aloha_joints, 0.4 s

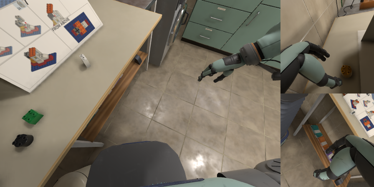R joints 28 111 -20 122 -58 61 99, 399 -300 893, -1 0 -100, 18 98 0, 32, tips 12 9 104, 13 69 105, 5 37 62. L joints 94 82 -75 53 145 -68 19, 668 463 982, 4 -45 -89, -100 -10 1, 57, tips 13 -5 104, 18 -74 105, 3 -74 105. Torso joints 144. Base. Camera 200 -8 1230, 44 -7 -90, -10 -99 3
[1.645, 1.435, -1.314, 0.925, 2.527, -1.183, 0.332, 0.70, 0.013, -0.005, 0.104, 0.018, -0.074, 0.105, 0.003, -0.074, 0.105, 0.485, 1.937, -0.344, 2.124, -1.012, 1.066, 1.736, 0.39, 0.012, 0.009, 0.104, 0.013, 0.069, 0.105, 0.005, 0.037, 0.062, 0.144, 0.000, 0.000, 0.000]

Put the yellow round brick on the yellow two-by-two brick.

[1.548, 1.278, -1.147, 0.707, 2.614, -1.344, 0.131, 0.70, 0.013, -0.005, 0.104, 0.018, -0.074, 0.105, 0.003, -0.075, 0.105, 0.482, 1.941, -0.345, 2.127, -1.007, 1.061, 1.734, 0.39, 0.012, 0.008, 0.104, 0.013, 0.069, 0.105, 0.005, 0.037, 0.062, 0.144, 0.000, 0.000, 0.000]
